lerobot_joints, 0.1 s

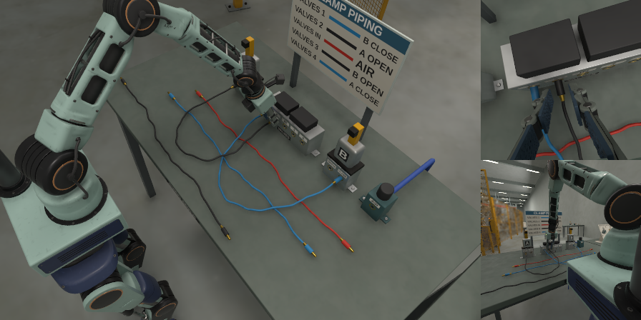R joints -18 48 -22 96 46 19 -36, 670 19 76, 40 0 -92, 1 -100 0, 30. Torso joints 437. Base. Camera 79 -606 1008, 35 47 -81, 80 -59 0
{"j1.pos": -17.9, "j2.pos": 48.4, "j3.pos": -22.0, "j4.pos": 95.6, "j5.pos": 46.5, "j6.pos": 19.3, "j7.pos": -36.1, "grip.pos": 21, "t1.pos": 437.4, "forward.pos": 0.0, "left.pos": 0.0, "turn_left.pos": 0.0}

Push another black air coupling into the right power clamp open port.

{"j1.pos": -21.5, "j2.pos": 43.1, "j3.pos": -25.9, "j4.pos": 101.0, "j5.pos": 45.2, "j6.pos": 20.4, "j7.pos": -32.5, "grip.pos": 21, "t1.pos": 437.5, "forward.pos": 0.2, "left.pos": 0.0, "turn_left.pos": 0.0}
